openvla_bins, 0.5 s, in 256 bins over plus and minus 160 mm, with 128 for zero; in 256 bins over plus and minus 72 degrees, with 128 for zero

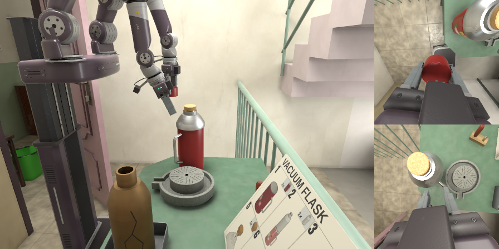R -62 -59 934, 41 84 36, 15 32 -93, 36. L -77 -164 1112, 1 94 34, -33 33 -88, 64. Base. Camera 539, -2 -94 -33

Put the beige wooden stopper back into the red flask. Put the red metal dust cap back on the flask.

109 179 134 129 151 110 97 169 145 52 128 144 134 148 128 128 128
